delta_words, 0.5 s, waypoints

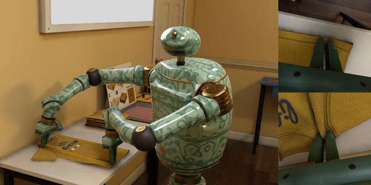R -435 667 1595, -19 98 7, -40 -2 -92, 6. L -88 669 1446, 3 100 -3, -42 -1 -91, 6. Base. Camera 685, 1 23 97, 100 -4 0

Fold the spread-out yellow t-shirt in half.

R right 1 up 26 away 5 tipaway 1 open 1 L right 2 up 25 away 4 tipaway 1 tipright 1 open 1 B500500500
